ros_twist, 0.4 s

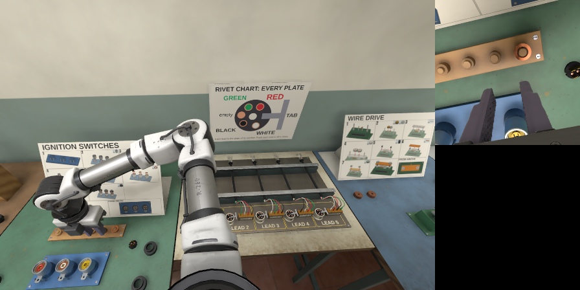R 521 383 79, 0 1 -100, 1 -100 -1, 30. Base. Camera 254 -4 676, 75 -4 -66, -5 -100 0

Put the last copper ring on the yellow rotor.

twist: {linear: {x: 0.062, y: -0.055, z: -0.002}, angular: {x: 0.00, y: 0.00, z: 0.00}}
gripper: {position: 0.030}
cmd_vel: {linear: {x: 0.000, y: 0.000}, angular: {z: 0.000}}
